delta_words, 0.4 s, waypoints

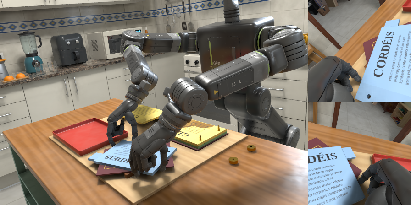R -143 361 804, 5 97 -26, -97 -2 -24, 33, tips 15 14 124, 15 81 125, 7 44 73, -9 40 64, -21 38 58. L -54 360 611, -5 99 13, 97 1 24, 34, tips 15 -13 125, 15 -80 126, 6 -43 74, -10 -40 64, -22 -41 57. Base. Camera 395, -3 29 96, 99 12 0

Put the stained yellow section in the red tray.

R right 10 up 31 away 8 cw 1t500500500i500500500m500500500r500500503l500500501 L right 8 up 29 away 7 cw 1 close 1t500499500i500500500m500500500r500500502l501500501
